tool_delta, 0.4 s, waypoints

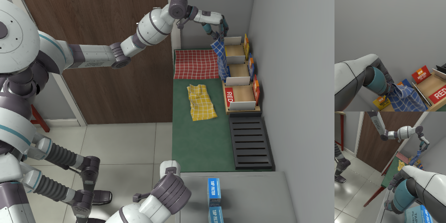R -62 935 410, 1 100 0, 4 0 100, 36, tips 21 30 153, 30 86 154, 6 86 155. L 190 851 1112, 42 90 -5, -90 43 12, 0, tips 17 -45 154, 26 -61 154, 6 -60 154. Base. Camera 1125, -6 78 62, 100 8 0

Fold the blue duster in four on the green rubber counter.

R500500500500500500501t500500500i500500500 L503526492500500500500t507471489i503516493m501507496 B500500500
